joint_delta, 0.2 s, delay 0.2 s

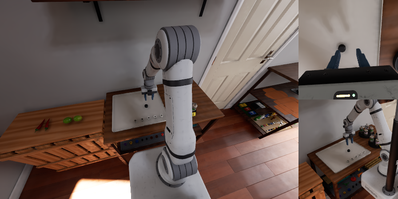R joints -2 23 116 0 41 6, 523 19 945, 0 0 -100, -7 -100 0, 43. Torso joints 497. Base. Camera 1 133 1527, 65 -14 -74, -22 -98 0

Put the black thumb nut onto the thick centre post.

R467517523505460529500 B500500500
